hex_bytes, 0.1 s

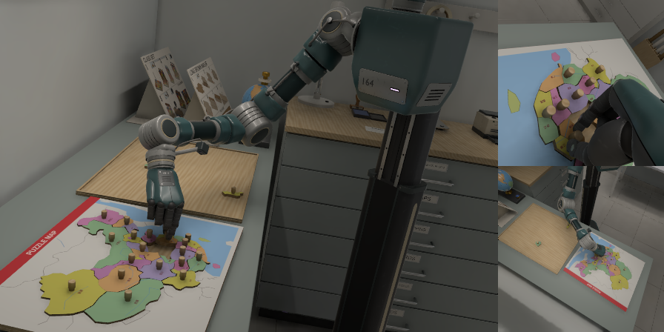R -105 524 975, -1 100 -3, 39 -2 -92, 2, tips 15 35 125, 16 58 126, 7 45 65, -10 42 58, -22 41 53. Base. Camera 564, 5 33 94, 99 -14 0

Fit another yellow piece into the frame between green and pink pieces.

7F2804807800800800FFF800800800800800800800800800800800800800800800800800800
